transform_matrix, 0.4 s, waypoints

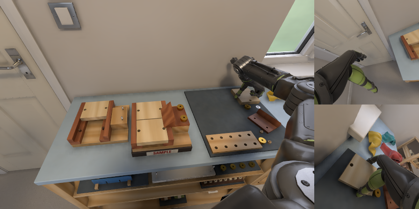R 401 -727 28, -2 -2 -100, -36 -93 2, 96, tips 15 -12 123, 23 106 124, 6 106 126, -10 40 66, -21 39 60. L 479 329 318, 0 0 -100, -100 0 0, 96, tips 15 12 123, 21 -106 124, 4 -106 125, -13 -107 122, -28 -104 102. Base. Camera 95 -38 519, 65 -33 -69, -45 -89 0
right matrix: 0.934 -0.358 -0.016 0.401 -0.358 -0.933 -0.018 -0.727 -0.009 0.023 -1.000 0.028; gripper: 0.096; thumb: 0.015 -0.012 0.123; index: 0.023 0.106 0.124; middle: 0.006 0.106 0.126; ring: -0.010 0.040 0.066; little: -0.021 0.039 0.060
left matrix: -0.003 -1.000 -0.004 0.479 -1.000 0.003 -0.004 0.329 0.004 0.004 -1.000 0.318; gripper: 0.096; thumb: 0.015 0.012 0.123; index: 0.021 -0.106 0.124; middle: 0.004 -0.106 0.125; ring: -0.013 -0.107 0.122; little: -0.028 -0.104 0.102
base: 0.000 0.000 0.000

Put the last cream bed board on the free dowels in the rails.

right matrix: 0.933 -0.358 -0.017 0.401 -0.359 -0.933 -0.018 -0.727 -0.009 0.023 -1.000 0.028; gripper: 0.086; thumb: 0.015 -0.005 0.125; index: 0.023 0.103 0.125; middle: 0.006 0.102 0.125
left matrix: -0.003 -1.000 -0.004 0.479 -1.000 0.003 -0.005 0.329 0.005 0.004 -1.000 0.318; thumb: 0.015 0.011 0.123
